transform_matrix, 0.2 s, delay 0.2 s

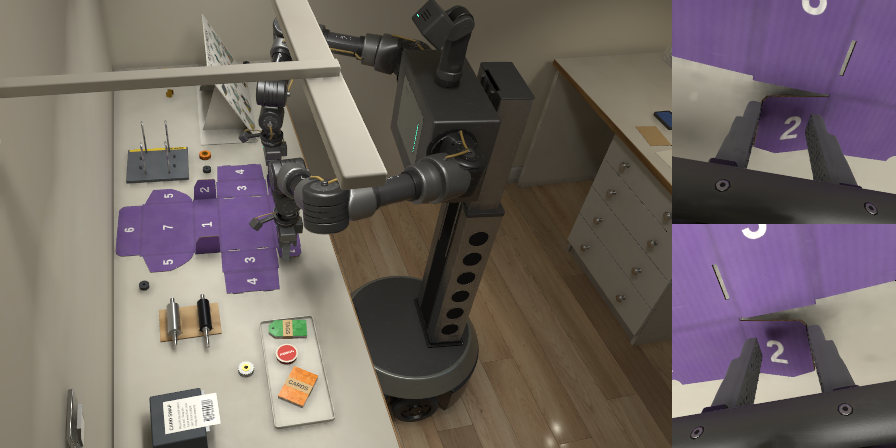R 494 -153 44, -1 7 -100, 3 -100 -7, 42. L 482 169 43, 0 -7 -100, 4 -100 7, 41. Base. Camera 611 1418 1341, -15 -71 -69, -99 14 7
right matrix: 0.999 0.035 -0.006 0.494 0.035 -0.997 0.073 -0.153 -0.004 -0.073 -0.997 0.044; gripper: 0.042
left matrix: 0.999 0.038 0.003 0.482 0.038 -0.996 -0.075 0.169 0.001 0.075 -0.997 0.043; gripper: 0.041
base: 0.000 0.000 0.000

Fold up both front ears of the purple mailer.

right matrix: 0.999 0.036 -0.006 0.494 0.036 -0.995 0.096 -0.161 -0.003 -0.096 -0.995 0.023; gripper: 0.040
left matrix: 0.999 0.037 0.003 0.483 0.038 -0.995 -0.095 0.177 -0.001 0.095 -0.995 0.023; gripper: 0.040
